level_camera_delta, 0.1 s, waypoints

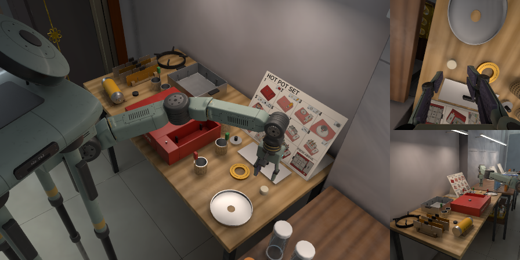R 270 968 797, 0 100 0, -83 0 55, 52. Base. Camera 1080, 0 68 73, 100 0 0

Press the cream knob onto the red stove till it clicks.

R499500500500500500500 B498489500
